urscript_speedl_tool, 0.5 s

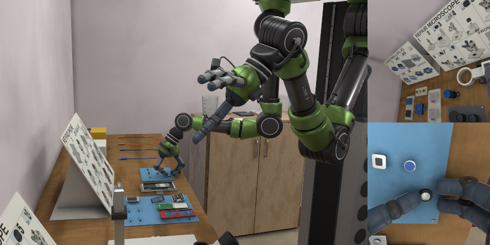R -44 553 1503, 5 100 2, 93 -5 35, 14, tips 0 -16 129, 12 15 130, -12 15 130. L 41 125 687, -69 37 -62, -8 81 58, 126, tips 0 75 145, 12 -74 147, -12 -74 147. Base. Camera 557, 1 21 98, 100 -3 0

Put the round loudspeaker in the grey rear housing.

speedl(in_tool([0.001, -0.001, -0.028, 0.03, 0.02, -0.29]), a=5) # right
rq_move(227) # right
set_thumb([0.000, 0.000, 0.000]) # right
set_index([0.000, 0.000, 0.000]) # right
set_middle([0.000, 0.000, 0.000]) # right
speedl(in_tool([0.000, 0.000, 0.000, 0.00, 0.00, 0.00]), a=5) # left
rq_move(0) # left
set_thumb([0.000, 0.000, 0.000]) # left
set_index([0.000, 0.000, 0.000]) # left
set_middle([0.000, 0.000, 0.000]) # left
set_base([0.000, 0.000, 0.000])
